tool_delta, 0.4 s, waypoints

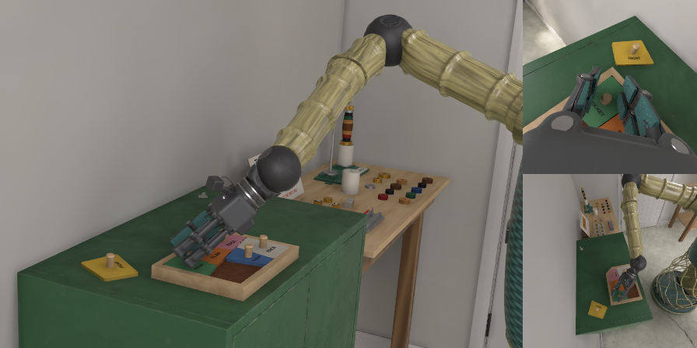R -109 553 1454, -72 68 -15, -19 1 98, 39. Base. Camera 1512, 2 26 96, 100 -6 0

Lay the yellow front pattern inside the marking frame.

R549514486506501493521 B500500500
